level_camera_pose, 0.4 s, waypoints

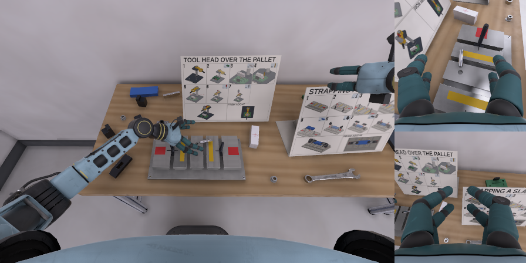R 389 318 376, -7 64 76, 100 0 9, 24, tips 19 -20 131, 19 20 131, -19 20 131, -19 -20 131. L -16 608 361, 77 60 20, 25 0 -97, 112, tips 18 64 131, 19 -65 131, -19 -65 131, -19 64 132. Base. Head 0 57. Camera 1505, 0 84 54, 100 0 0
R597580344493564576600500509024t500500500i500500500m500500500r500500500 L496652340577560520525500403112t500500500i500500500m500500500r500500500 B500500500 E500500

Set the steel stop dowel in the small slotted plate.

Rr500499500 L490643333576565507508501400077t500481499i500520499m500520499r500482499
